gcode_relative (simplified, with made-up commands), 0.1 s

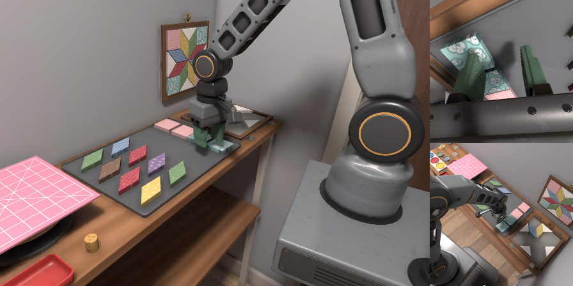R 425 -40 52, -2 -1 -100, 37 93 -1, 45. Camera 140 590 409, 34 -81 -47, -90 -43 7

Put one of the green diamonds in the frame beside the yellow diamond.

G91 G1 X3.7 Y28.2 Z-0.4 A0.0 B0.1 C-6.8 S45.1
